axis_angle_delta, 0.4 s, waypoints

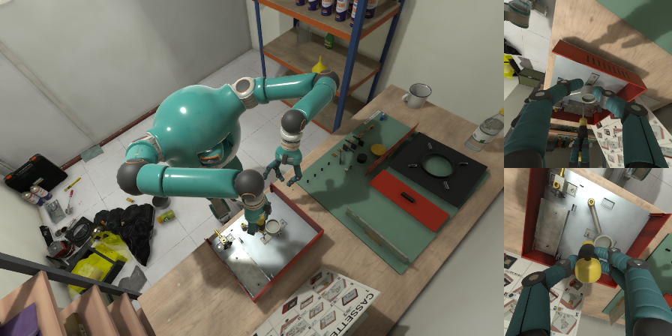R 546 -66 202, 0 -1 -100, -50 87 -1, 22, tips 0 -21 145, 12 16 146, -12 19 146. L 473 101 167, 17 -31 -93, 90 44 2, 42, tips 0 15 146, 12 -15 147, -12 -74 146. Base. Camera 836 -185 972, -50 24 -83, 60 79 -13

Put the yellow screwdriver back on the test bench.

right position: -0.1 0.1 0.4; gripper: 0.7; thumb: 0.0 3.5 -1.9; index: 0.0 -3.1 -1.6; middle: 0.0 -3.2 -1.6
left position: 0.0 0.0 0.0; rotation: -0.75 0.65 0.11 0.1; gripper: 4.3; thumb: 0.0 -0.1 0.0; index: 0.0 0.0 0.0; middle: 0.0 0.0 0.0
base: 0.0 0.0 0.0
